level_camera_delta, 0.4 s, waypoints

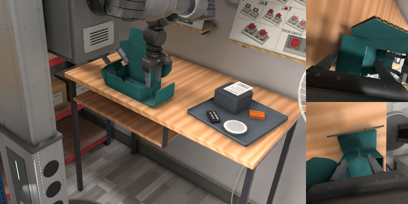R 35 707 1369, 2 100 2, -61 3 -79, 60. L -129 689 1506, 58 81 -6, 66 -51 -56, 106. Base. Camera 1584, 2 51 86, 100 -5 0

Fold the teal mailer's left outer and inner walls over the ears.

R499514497499499501502 L530490505501489476479
